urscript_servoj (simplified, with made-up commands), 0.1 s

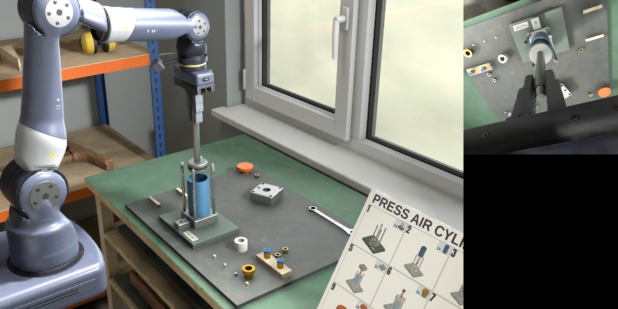R joints -4 18 80 0 82 4, 474 26 321, 0 0 -100, 1 100 0, 15. Torso joints 471. Base. Camera -233 -1166 826, 52 76 -40, 82 -57 -2
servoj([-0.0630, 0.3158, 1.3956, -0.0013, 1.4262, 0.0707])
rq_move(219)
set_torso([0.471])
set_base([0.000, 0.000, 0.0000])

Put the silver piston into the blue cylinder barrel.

servoj([-0.0648, 0.3261, 1.4244, -0.0009, 1.3900, 0.0719])
rq_move(255)
set_base([0.000, 0.000, 0.0004])
